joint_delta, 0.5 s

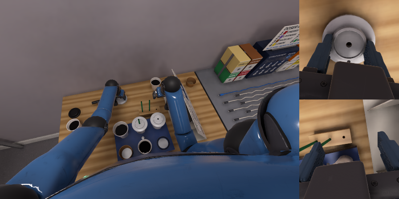R joints -5 0 126 -3 -106 7, 472 -192 225, 35 -2 -94, -6 -100 0, 94. L joints -14 35 41 2 -64 -9, 641 75 26, 18 -7 -98, -37 -93 0, 56. Torso joints 775. Base. Head -14 60. Camera 95 -17 884, 48 -12 -87, -25 -97 0

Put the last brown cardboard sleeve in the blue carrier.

R531692363503447488500 L503358837499305503496 B500500500
